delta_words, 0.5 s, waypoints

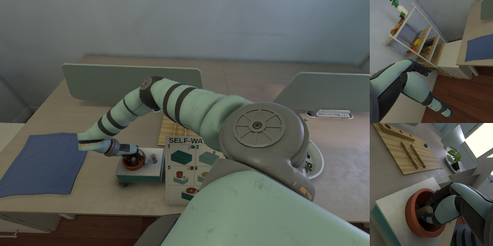R -197 632 351, 2 100 -1, 97 -2 23, 14, tips 11 25 104, 18 50 105, 4 53 105. L -545 90 -187, 0 100 0, 80 0 -59, 81, tips 13 10 103, 18 -89 104, 3 -90 105. Base. Head -54 48. Camera 1482, 2 75 66, 100 -3 0

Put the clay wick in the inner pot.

R right 0 open 6t500497500i500503500m500503500 L right 0 B500500500 E501500
